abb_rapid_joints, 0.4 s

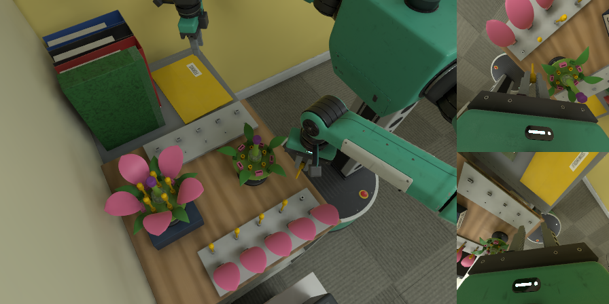R joints 106 63 -91 108 -74 102 86, 517 -340 1087, -8 4 -100, -63 -77 2, 34. L joints 114 40 -107 123 -75 80 -61, 457 137 1025, 0 1 -100, 64 -77 0, 13. Torso joints 611. Base. Camera 799 349 1716, -24 -43 -87, -87 50 -1
T_ROB_R: MoveAbsJ [105.9,62.7,-90.7,107.8,-74.0,101.7,86.3], vmax, fine, tool0;
T_ROB_R: g_MoveTo 34.0;
T_ROB_L: MoveAbsJ [114.3,39.7,-106.9,122.9,-75.1,79.7,-60.9], vmax, fine, tool0;
T_ROB_L: g_MoveTo 13.0;
Set_torso [610.5];
Set_base [0.0,0.0,0.0];

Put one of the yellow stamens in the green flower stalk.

T_ROB_R: MoveAbsJ [106.0,62.7,-90.7,107.9,-73.9,101.7,86.4], vmax, fine, tool0;
T_ROB_L: MoveAbsJ [114.5,25.6,-105.6,107.0,-70.2,79.9,-46.7], vmax, fine, tool0;
T_ROB_L: g_MoveTo 0.0;
Set_base [-0.1,0.0,0.0];
